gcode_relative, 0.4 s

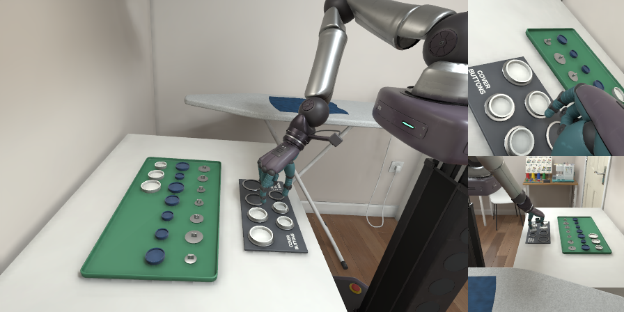R 366 -4 46, -4 6 -100, 84 54 0, 38, tips 15 10 124, 15 83 125, 7 43 68, -10 42 59, -22 41 54. Camera 492 576 433, -2 -90 -44, -100 -2 8

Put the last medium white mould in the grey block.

G91 G1 X79.3 Y-25.7 Z12.4 A-0.6 B-0.4 C0.0 S40.0
M100 (middle) 0.0 1.1 3.4
M100 (ring) 0.1 -1.9 3.3
M100 (little) 0.9 -1.4 5.2
